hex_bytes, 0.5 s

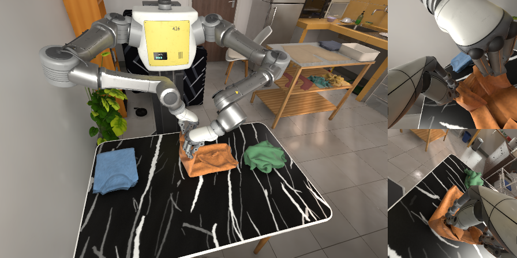R -17 574 604, -19 98 -4, 96 19 22, 0, tips 18 46 134, 26 57 136, 3 55 135, -11 50 131. L 10 575 493, -21 98 -5, 95 22 22, 0, tips 17 -40 134, 25 -52 135, 7 -51 135, -11 -51 132. Base. Camera 1461, 3 67 74, 100 -4 0

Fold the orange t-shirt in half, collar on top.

7FDA2B7628B780D7FCFFF8008008008008008008008008008008008007F0A1F7538E97F3801FFF800800800800800800800800800800800800800800800
